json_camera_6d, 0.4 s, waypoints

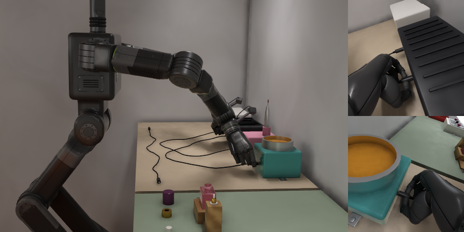R 285 182 1493, 38 90 22, 9 20 -98, 0, tips 17 36 105, 18 57 108, 6 45 63, -10 43 56, -22 42 51. L 254 102 1904, 38 90 23, 14 19 -97, 0, tips 16 -36 106, 18 -57 108, 7 -45 63, -11 -43 57, -22 -42 51. Base. Camera 484, 1 -98 -19
{"right": {"position": [0.285, 0.182, 1.493], "rotation": [0.919, -0.393, 0.008, 0.094, 0.200, -0.975], "gripper": 0.000, "thumb": [0.017, 0.036, 0.105], "index": [0.018, 0.057, 0.108], "middle": [0.006, 0.045, 0.063], "ring": [-0.010, 0.043, 0.056], "little": [-0.022, 0.042, 0.051]}, "left": {"position": [0.254, 0.102, 1.904], "rotation": [0.915, -0.400, 0.056, 0.144, 0.192, -0.971], "gripper": 0.000, "thumb": [0.016, -0.036, 0.106], "index": [0.018, -0.057, 0.108], "middle": [0.007, -0.045, 0.063], "ring": [-0.011, -0.043, 0.057], "little": [-0.022, -0.042, 0.051]}, "base": [0.000, 0.000, 0.000]}

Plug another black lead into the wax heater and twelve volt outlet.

{"right": {"position": [0.286, 0.180, 1.494], "rotation": [0.918, -0.397, 0.010, 0.097, 0.200, -0.975], "gripper": 0.000, "thumb": [0.021, 0.055, 0.094], "index": [0.023, 0.037, 0.095], "middle": [0.006, 0.044, 0.063], "ring": [-0.010, 0.043, 0.056], "little": [-0.022, 0.042, 0.051]}, "left": {"position": [0.257, 0.100, 1.904], "rotation": [0.912, -0.407, 0.054, 0.143, 0.190, -0.971], "gripper": 0.000, "thumb": [0.022, -0.055, 0.094], "index": [0.023, -0.038, 0.095], "middle": [0.007, -0.045, 0.063], "ring": [-0.011, -0.043, 0.056], "little": [-0.022, -0.042, 0.051]}, "base": [0.000, 0.000, 0.000]}
